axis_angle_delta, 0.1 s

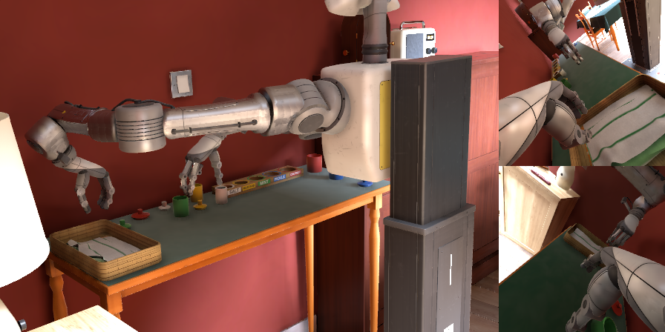R 466 259 126, 0 0 -100, 0 100 0, 104, tips 9 -9 133, 26 112 135, 7 112 136, -11 43 76. L 538 571 126, 0 0 -100, 0 100 0, 31, tips 15 -27 134, 25 -75 135, 6 -75 135, -11 -76 132. Base. Camera -878 1259 596, 73 -64 -24, -67 -74 -4

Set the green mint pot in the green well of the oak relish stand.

right position: 0.0 0.0 0.0; thumb: 0.0 -0.1 0.0; index: 0.0 0.0 0.0; middle: 0.0 0.1 0.0; ring: 0.1 0.0 -0.4
left position: 0.0 0.0 0.0; gripper: 3.2; thumb: 0.0 0.0 0.0; index: 0.0 0.1 0.0; middle: 0.0 0.1 0.0; ring: 0.0 0.1 0.0
base: 0.0 0.0 0.0
